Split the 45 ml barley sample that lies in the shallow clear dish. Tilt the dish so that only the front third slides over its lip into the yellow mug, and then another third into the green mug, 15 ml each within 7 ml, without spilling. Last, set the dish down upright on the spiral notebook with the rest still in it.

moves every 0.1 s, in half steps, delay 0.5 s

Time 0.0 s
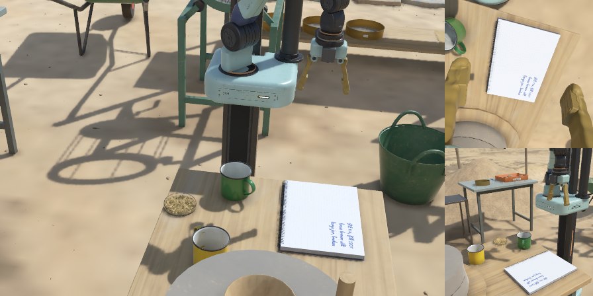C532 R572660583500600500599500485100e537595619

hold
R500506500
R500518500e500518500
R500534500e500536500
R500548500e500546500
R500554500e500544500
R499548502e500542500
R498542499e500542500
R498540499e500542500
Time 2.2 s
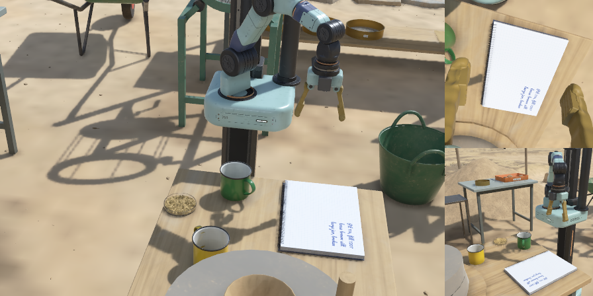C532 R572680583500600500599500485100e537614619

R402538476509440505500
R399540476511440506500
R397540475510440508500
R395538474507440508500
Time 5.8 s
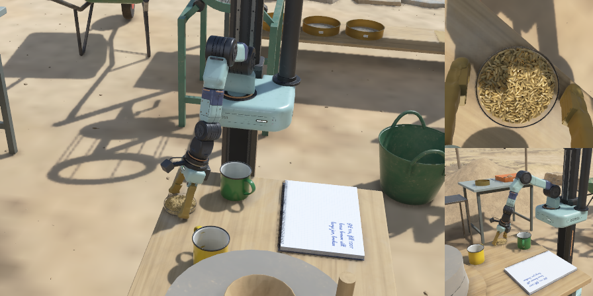C532 R480738560467594491472500596100e506638590

hold
hold
hold
R500500500500500500493
R500500500500500500504
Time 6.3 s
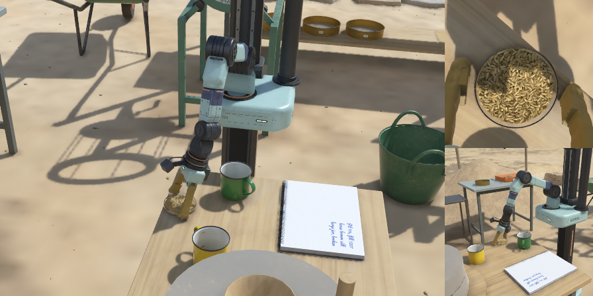C532 R480738560467594490472500596096e506638590

hold
hold
hold
hold
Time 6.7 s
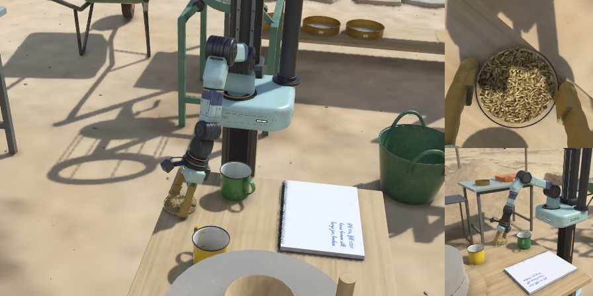C532 R480738560467594490472500596086e506638590

hold
R500490500
R501476498
R503454490499496502500
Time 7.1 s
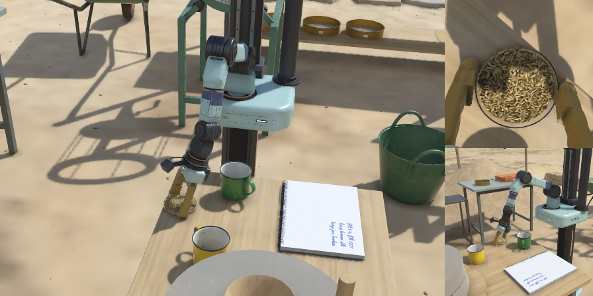C532 R480738560467594491472500596086e506638590

R506438476497492505500
R514436450496482511500
R521444425494474515500
R524450411493468517500
R524452406490466518500
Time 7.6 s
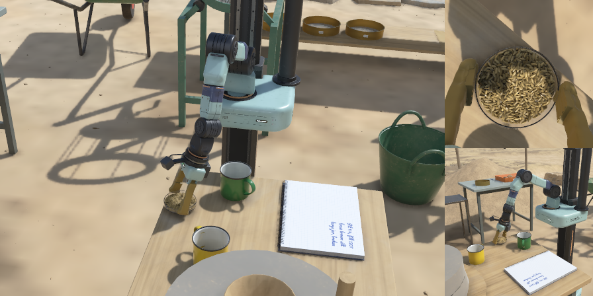C532 R480734559467594490472500596086e506636590

R524454406489466517500
R526454407487466516500
R524460411484468516500
R524468415483470518500
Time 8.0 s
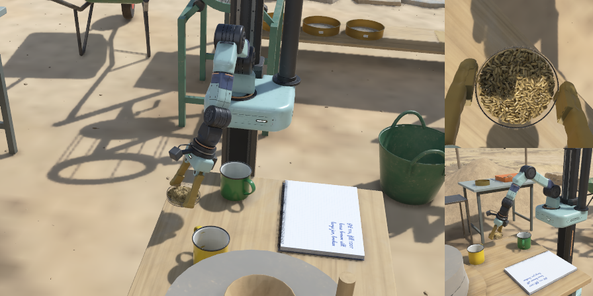C532 R483722548462591483458500591086e511631593

R524480419480470519500
R522490423479472518500
R520494426476474519500
R519496428476474519500
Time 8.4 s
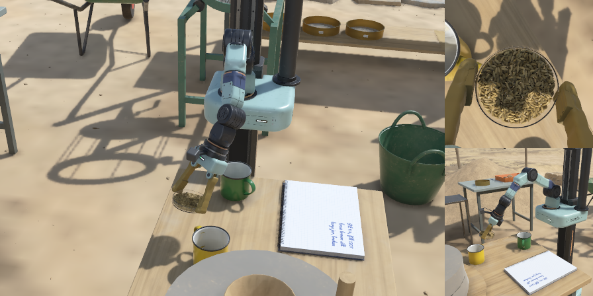C532 R489712529457584466438500578086e516633591

R520498431475474516500
R518498439477478513500
R515500456484484509500
R510500474490488506500
